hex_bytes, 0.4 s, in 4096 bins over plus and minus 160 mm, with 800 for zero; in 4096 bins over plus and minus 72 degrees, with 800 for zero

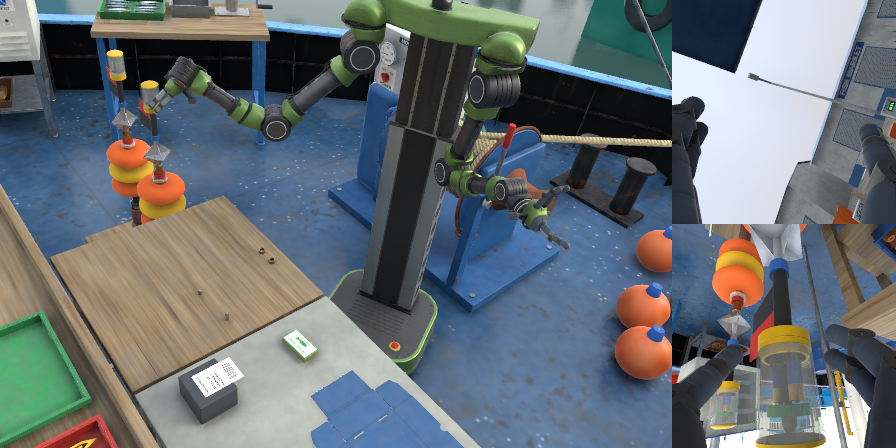R -517 1006 1844, -59 79 17, -28 0 -96, 70, tips 0 -44 145, 12 43 147, -12 43 146. L 687 880 1194, 25 -59 -77, 18 81 -56, 126, tips 0 75 145, 12 -74 147, -12 -74 147. Base. Camera 2178, 6 63 78, 100 -10 0

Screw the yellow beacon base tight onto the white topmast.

92F7C7665800800800702800800800800800800800800800800800800800800800000800800800800800800800800800800800800
